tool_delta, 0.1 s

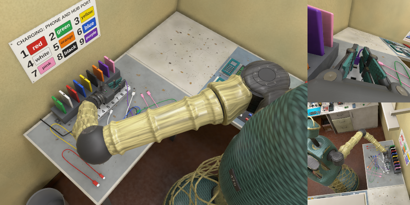R -105 1039 775, 62 15 77, 78 0 -63, 15. Camera 1117, 6 84 53, 100 -7 0

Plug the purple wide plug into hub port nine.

R498501501500501500497
